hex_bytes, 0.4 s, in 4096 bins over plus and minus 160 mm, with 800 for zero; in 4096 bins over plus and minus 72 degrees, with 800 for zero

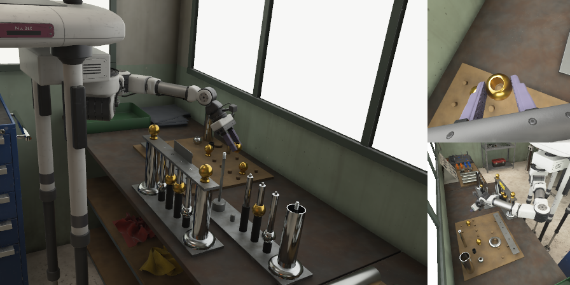R 142 589 1507, 58 77 -27, -42 0 -91, 41. Base. Camera 1563, 3 36 93, 100 -9 0

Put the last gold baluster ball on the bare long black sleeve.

ABABDC82371C7B5913B83800800800
